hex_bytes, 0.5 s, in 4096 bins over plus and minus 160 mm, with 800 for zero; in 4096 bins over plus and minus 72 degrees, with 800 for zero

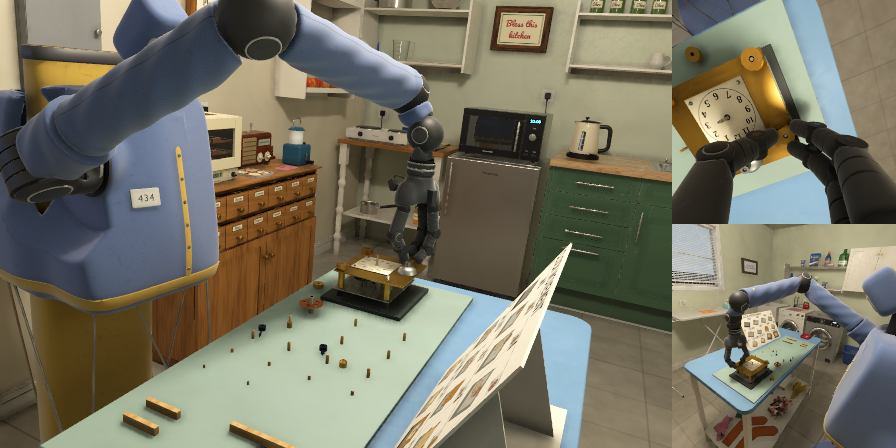R 195 368 1144, 0 100 0, 80 0 60, 11, tips 0 -18 177, 15 16 178, -15 15 178. Base. Camera 472, 2 26 96, 100 -8 0

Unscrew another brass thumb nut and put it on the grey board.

7F880680980180B268FFF800800800800800800800800800800800800
